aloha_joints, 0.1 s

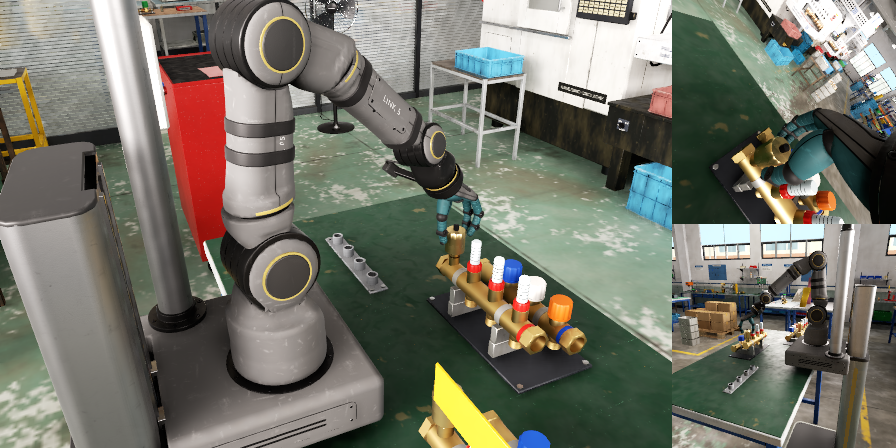R joints -8 -4 10 135 -13 13 18, 419 119 157, -1 0 -100, 98 21 -1, 44, tips 13 11 105, 20 68 106, 6 68 106. Torso joints 592. Base. Camera -75 -594 620, 32 83 -46, 93 -37 -4
[-0.145, -0.063, 0.166, 2.355, -0.235, 0.220, 0.317, 0.55, 0.013, 0.011, 0.105, 0.020, 0.068, 0.106, 0.006, 0.068, 0.106, 0.592, 0.000, 0.000, 0.000]

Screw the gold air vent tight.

[-0.305, -0.043, -0.076, 2.334, 0.508, 0.253, -0.674, 0.56, 0.013, 0.010, 0.105, 0.020, 0.068, 0.106, 0.006, 0.067, 0.106, 0.592, 0.000, 0.000, 0.000]
